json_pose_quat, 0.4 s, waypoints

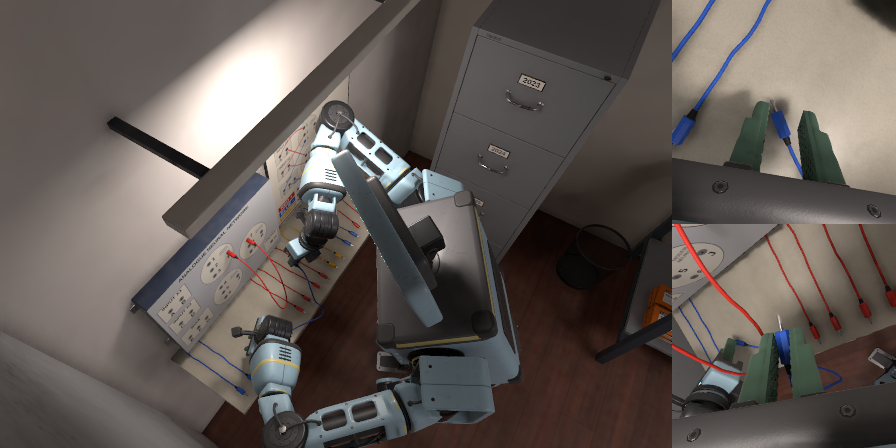R 421 -131 233, 40 4 -92, -69 -65 -32, 12. L 552 60 51, 48 -9 -87, -18 -98 0, 26. Base. Camera 289 449 1346, 1 -54 -84, -100 -3 1
{"right": {"position": [0.421, -0.131, 0.233], "rotation": [0.101, -0.890, 0.408, -0.177], "gripper": 0.012}, "left": {"position": [0.552, 0.060, 0.051], "rotation": [0.022, 0.964, -0.085, 0.250], "gripper": 0.026}, "base": [0.000, 0.000, 0.000]}

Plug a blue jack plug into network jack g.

{"right": {"position": [0.421, -0.131, 0.234], "gripper": 0.000}, "left": {"position": [0.551, 0.060, 0.051], "rotation": [0.022, 0.964, -0.086, 0.249]}}
